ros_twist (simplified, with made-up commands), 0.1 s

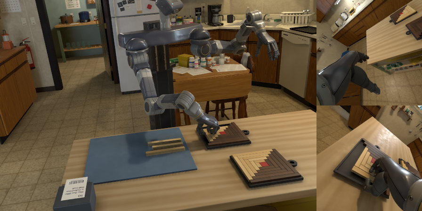R 579 -73 18, -8 2 -100, 31 95 -1, 10, tips 18 28 107, 18 64 107, 7 44 66, -10 42 59, -21 40 54. L 393 432 284, 0 0 -100, -100 0 0, 96, tips 15 12 123, 21 -106 124, 4 -106 125, -13 -107 122, -28 -104 102. Base. Camera 1614 -761 696, -85 36 -38, 42 90 -8

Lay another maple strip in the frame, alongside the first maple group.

right_twist: {linear: {x: 0.004, y: -0.009, z: 0.039}, angular: {x: -0.01, y: 0.01, z: -0.09}}
right_gripper: {position: 0.010}
right_thumb: {thumb_x: 0.000, thumb_y: 0.000, thumb_z: 0.000}
right_index: {index_x: 0.000, index_y: 0.000, index_z: 0.000}
right_middle: {middle_x: 0.000, middle_y: 0.000, middle_z: 0.000}
right_ring: {ring_x: 0.000, ring_y: 0.000, ring_z: 0.000}
right_little: {little_x: 0.000, little_y: 0.000, little_z: 0.000}
left_twist: {linear: {x: 0.000, y: 0.000, z: 0.000}, angular: {x: 0.00, y: 0.00, z: 0.00}}
left_gripper: {position: 0.096}
left_thumb: {thumb_x: 0.000, thumb_y: 0.000, thumb_z: 0.000}
left_index: {index_x: 0.000, index_y: 0.000, index_z: 0.000}
left_middle: {middle_x: 0.000, middle_y: 0.000, middle_z: 0.000}
left_ring: {ring_x: 0.000, ring_y: 0.000, ring_z: 0.000}
left_little: {little_x: 0.000, little_y: 0.000, little_z: 0.000}
cmd_vel: {linear: {x: 0.000, y: 0.000}, angular: {z: 0.00}}
